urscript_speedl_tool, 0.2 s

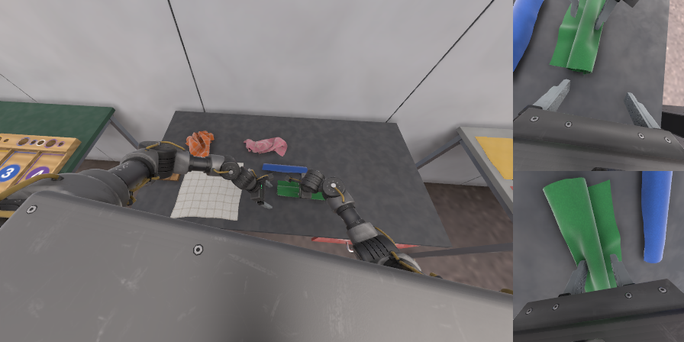R 223 793 351, 3 96 27, 9 -27 96, 42. L 63 779 310, 57 82 -4, -6 0 -100, 100. Base. Head 12 60. Camera 1622, 0 87 50, 100 0 0

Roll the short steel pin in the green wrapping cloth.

speedl(in_tool([0.004, -0.007, -0.003, -0.44, -0.01, 0.00]), a=5) # right
rq_move(158) # right
speedl(in_tool([0.000, 0.000, 0.000, 0.00, 0.00, 0.00]), a=5) # left
rq_move(24) # left
set_base([0.000, 0.000, 0.00])
set_head([0.00, 0.00])
